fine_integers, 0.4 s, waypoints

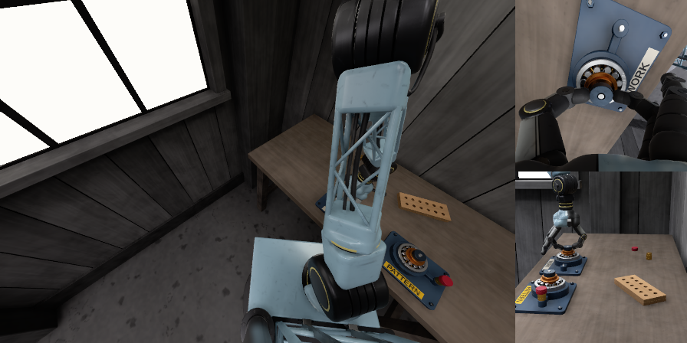R 429 -183 937, 0 0 -100, -87 50 0, 34, tips 0 -30 158, 30 107 170, 0 28 160, -30 102 172. Base. Camera 13 209 1689, 58 5 -81, 9 -100 0
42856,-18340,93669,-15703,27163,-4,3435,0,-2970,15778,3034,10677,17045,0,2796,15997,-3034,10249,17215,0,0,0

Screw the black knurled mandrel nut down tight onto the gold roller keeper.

42761,-18326,93651,-9628,29932,64,3641,0,-3095,15785,3034,10873,16926,0,2885,15995,-3034,10249,17315,-1,0,-1
